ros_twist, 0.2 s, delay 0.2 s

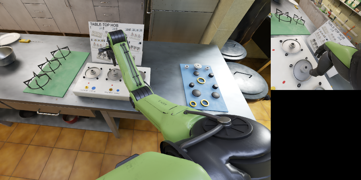R 688 -152 192, 0 0 -100, 100 0 0, 55, tips 15 12 124, 24 82 126, 6 82 125, -10 40 66. Base. Head -26 54. Camera 116 -32 672, 52 -25 -81, -44 -90 0

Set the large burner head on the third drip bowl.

twist: {linear: {x: 0.000, y: -0.006, z: 0.002}, angular: {x: 0.00, y: 0.00, z: 0.00}}
gripper: {position: 0.055}
thumb: {thumb_x: 0.000, thumb_y: 0.000, thumb_z: 0.000}
index: {index_x: 0.000, index_y: 0.000, index_z: 0.000}
middle: {middle_x: 0.000, middle_y: 0.000, middle_z: 0.000}
ring: {ring_x: 0.000, ring_y: 0.000, ring_z: 0.000}
cmd_vel: {linear: {x: -0.153, y: 0.005}, angular: {z: -0.37}}
head: {pan: 0.00, tilt: 0.00}
